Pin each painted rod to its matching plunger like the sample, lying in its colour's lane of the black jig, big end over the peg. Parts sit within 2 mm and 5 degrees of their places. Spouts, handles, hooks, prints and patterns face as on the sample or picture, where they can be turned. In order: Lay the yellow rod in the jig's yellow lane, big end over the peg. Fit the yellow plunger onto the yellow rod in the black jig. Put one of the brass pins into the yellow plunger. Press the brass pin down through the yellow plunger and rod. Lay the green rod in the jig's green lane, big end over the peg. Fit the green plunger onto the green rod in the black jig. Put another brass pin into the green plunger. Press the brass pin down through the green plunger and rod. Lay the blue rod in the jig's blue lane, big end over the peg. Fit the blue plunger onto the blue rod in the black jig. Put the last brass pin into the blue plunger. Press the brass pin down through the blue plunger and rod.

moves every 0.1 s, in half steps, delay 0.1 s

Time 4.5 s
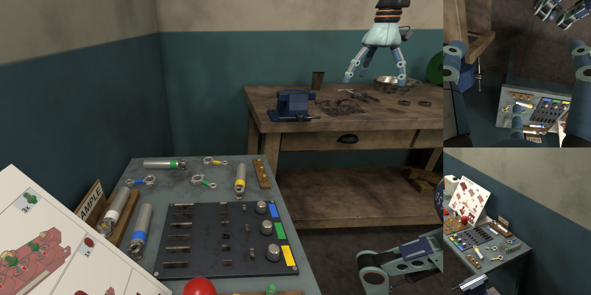C529 R615543431501600499473499404142t500418647i571541647m429541647e657442365

hold
B504501503
B513502510
B526504519
B539506529
B549508536
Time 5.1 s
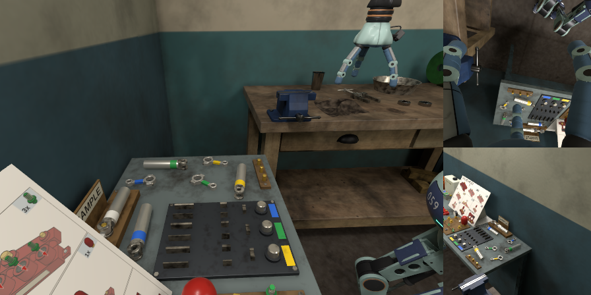C529 R602542430500600499478499402142t500418647i571541647m429541647e647442366

B557509542
B561510545
B561511546
B559511544
B555510541
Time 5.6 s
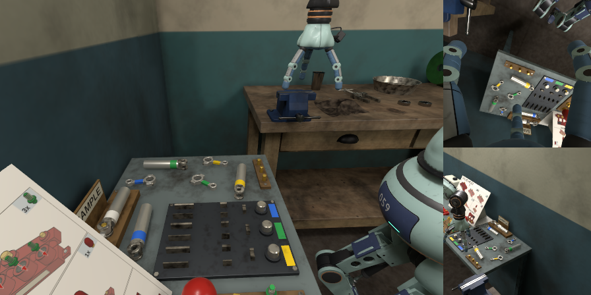C529 R558543420501600499495499400142t500418647i571541647m429541647e613442365

B546508535
B537506528
B525504519
B512502509
hold
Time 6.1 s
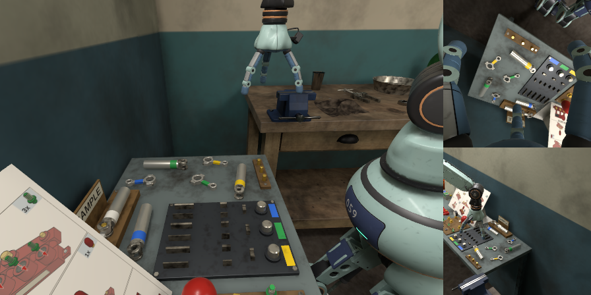C529 R534543412501600500504499400142t500418647i571541647m429541647e595442362

hold
hold
hold
hold
hold
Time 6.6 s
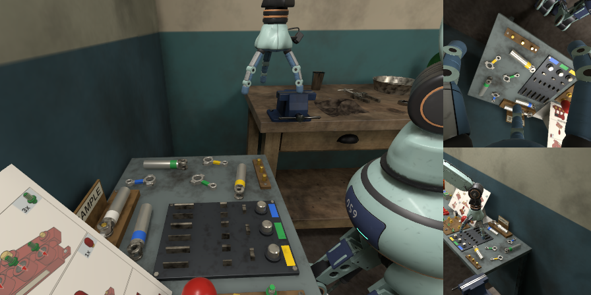C529 R535543412501600499504499400142t500418647i571541647m429541647e596442362

hold
R492508501500504500500t500508500i493496500m507496500
R482520504500510500500t500512500i490494500m510494500
R467538509500518500500t500511500i490495500m510495500
R455552510500526500500t500508499i491495499m509495499
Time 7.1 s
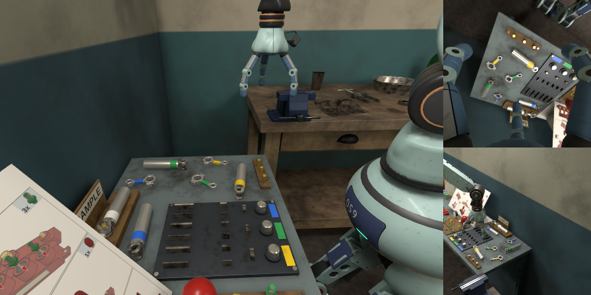C529 R532547413501600499496499400125t500429647i561535647m439535647e591443365

R441566512500534502500t500506500i491495500m509495500
R433574513500538502500t500505500i491494500m509494500
R433578515500540502500t500506500i490494500m510494500
R431580516500540502500t500507500i490494500m510494500
R433578515500540502500t500508500i490494500m510494500
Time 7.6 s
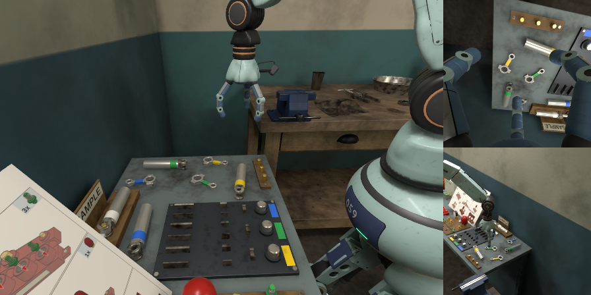C529 R514567417501600499462500407097t500439647i547527647m453527647e571451378

R431578516502540502500t500508500i490494500m510494500
R431578516502540502500t500508500i490494500m510494500
R435576513500538502500t500508500i490494500m510494500
R445572512500534502500t500509500i495498500m505498500
R455568510500526502500t500511500i496498500m505498500
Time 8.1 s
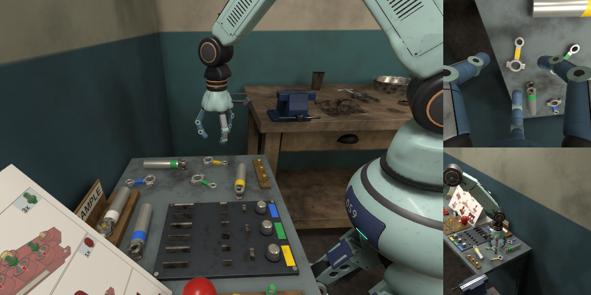C529 R497588420501600500432501427068t500452647i534519647m466519647e551466387

R471558508500518502500t500512500
R484544504500510502500t500503499i493496498m506496498
R494528501t500512497i482489494m518489494
R500516500t500505499i495497499m505497499
R500508500t500512498i490494497m510494497
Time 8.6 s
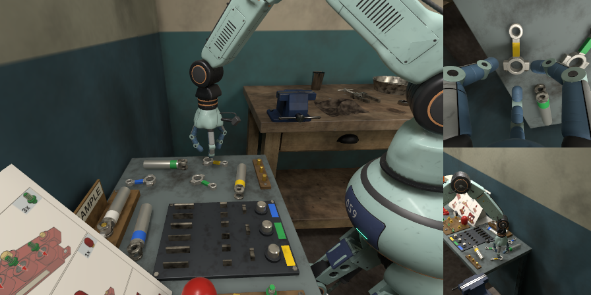C529 R493599421500600500426500433038t500467645i521512644m479512644e545474390

Rt500497502i510506503m490506503
hold
hold
hold
hold
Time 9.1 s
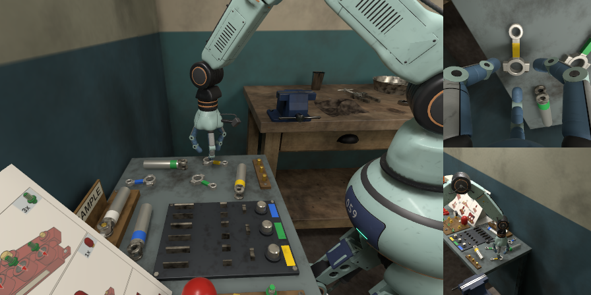C529 R493599421500600500426500433055t500464647i531518647m469518647e545474390

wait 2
R500504500
R500512502
R500522502
R498528502
R498530502
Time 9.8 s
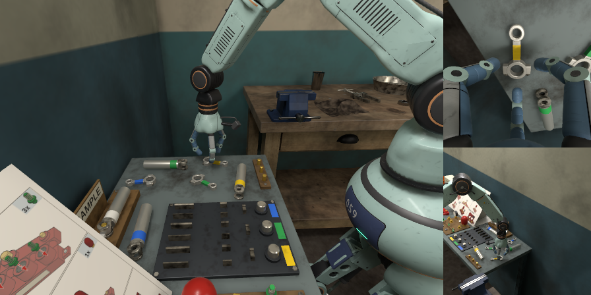C529 R493603422500600500426500433055t500464647i531518647m469518647e543477391

R500528502
R500518502
R500510500
R500506500
hold
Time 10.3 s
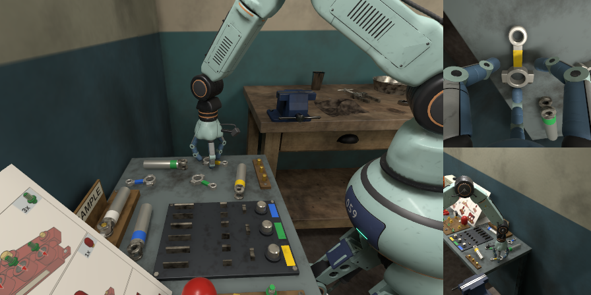C529 R493608422500600500426500433055t500464647i531518646m469518647e541479392

hold
Rt500506500i496498500m504497500
hold
Rt500506500m504497500
Rt500506500i496498500m504498500
Rt500506500i496498500m504498500
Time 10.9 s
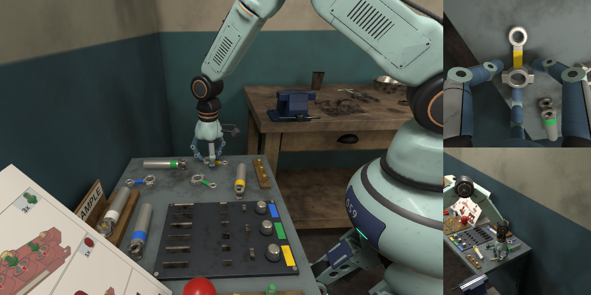C529 R493608422500600500426500433044t500471647i527516646m474515647e541479392

Rt500506500i496498500m504498500
Rt500506500i496497500m504498500
Rt500506500i496497500m505498500
Rt500501499i496497500m500500499
Ri496498500m500500499
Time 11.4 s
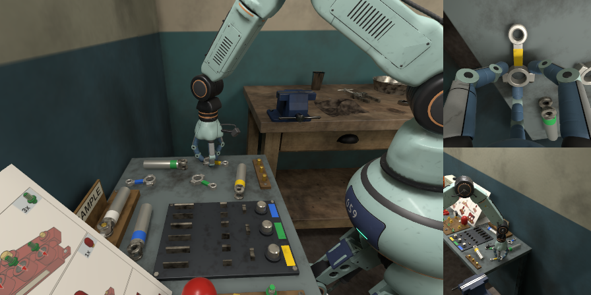C529 R493608422500600500426500433034t500477647i522512647m477514647e541479392

Ri495498500
Ri495498500
Ri495498500m500499500
Ri494497499
Rm501500500
Rt500502500i496498498m504499499
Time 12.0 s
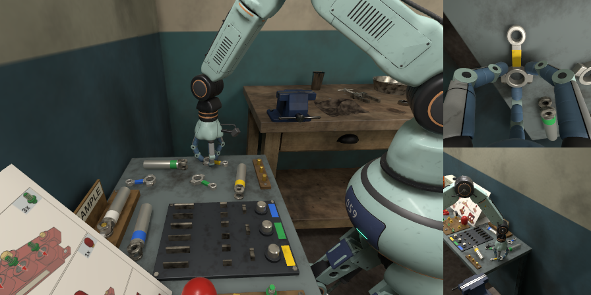C529 R493608422500600500426500433032t500477646i518509647m475514647e541479392

Rt500507498i490495495m511495496
Rt500512495i484491491m518491492
Rt500513494i482491490m519490491
hold
hold
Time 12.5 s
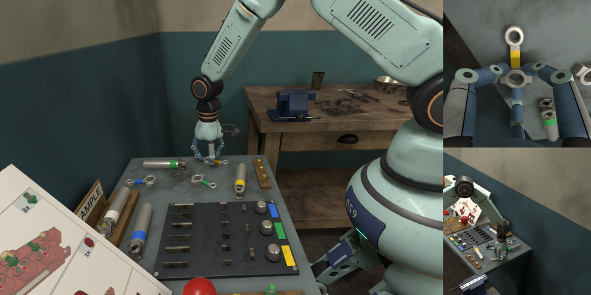C529 R493608422500600500426500433028t500479646i516508646m476514646e541479392

R500490500
R500480500m518489492
R500464500
R502450498
R503440494500504500500
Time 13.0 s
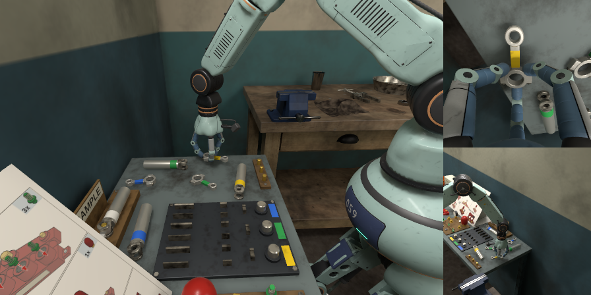C529 R493601422500600500426500433028t500479646i516508646m476513646e544475390

R506444487500512500500
R509456475500524500500
R515472460500536500500
R519486445498546500500
R524496438498554500500
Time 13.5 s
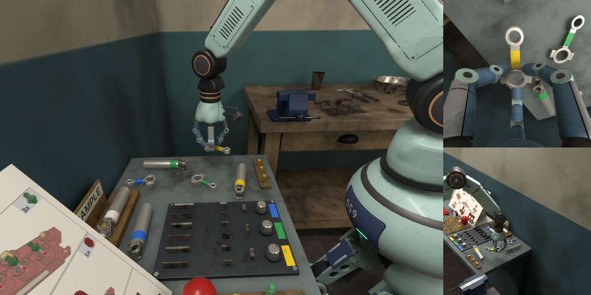C529 R496591413500600500410500455028t500479646i516508646m476513646e551466384

R523500436500556500500
R525500434498556498500
R525500434498556498500
R523502436498558500500
R523502436498558500500i482493491
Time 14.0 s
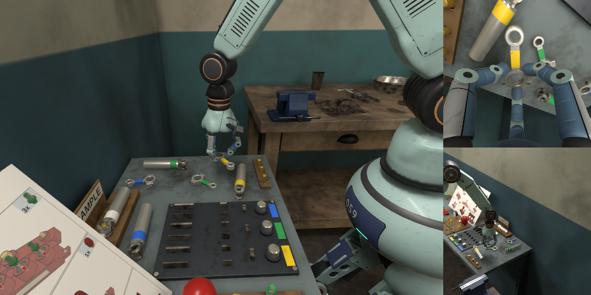C529 R503591395500600500400500508028t500479646i516508646m476513646e555461375

R523500436498558498500
R525500434498558498500
R525502434500556500500
R525502434500558500500
R525500434498558500500
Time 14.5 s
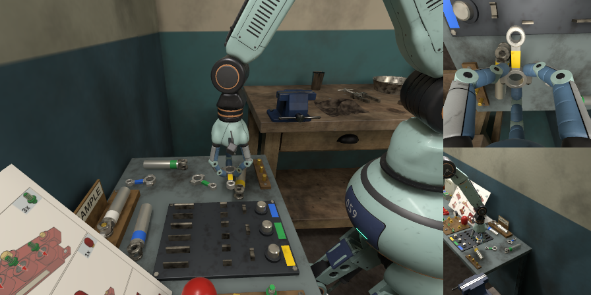C529 R509591377500600501419500558028t500479646i515509646m476513646e558457367

R525500436498558498500
R523500436498558498500
R523502436498558500500
R525502434498560500500
R525500434498560498500
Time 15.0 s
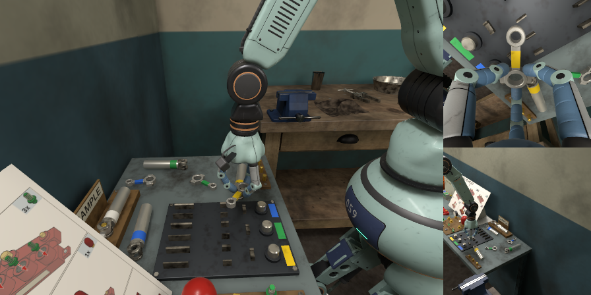C529 R516591360501600500461500592028t500479646i515509646m476513646e562454360

R523500434498558498500
R525502434498558500500
R525502434500558500500
R525500434500558498500
R523500436498558498500
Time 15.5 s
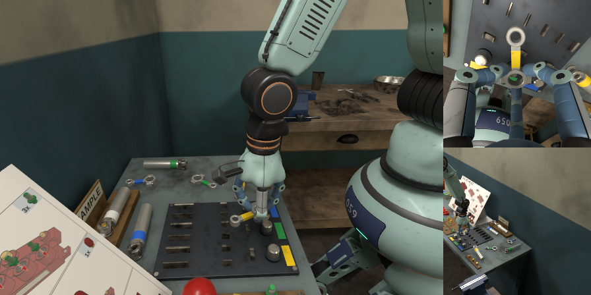C529 R523592342501600500515500599028t500479646i515509646m476513646e565453353

R521506445498550498500
R517514451498542500500
R511520466498530500500
R507524479500518498500
R503522492500510498500
